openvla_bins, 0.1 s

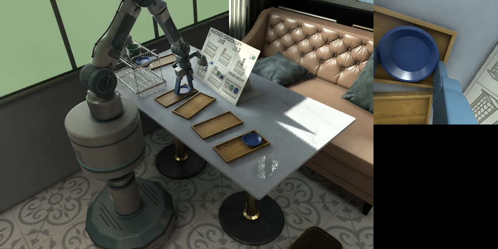R 19 -216 1801, 21 70 69, 75 -56 34, 87. Base. Camera 1717, -7 -78 -62

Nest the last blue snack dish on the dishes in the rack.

128 122 123 128 128 128 229 128 128 128
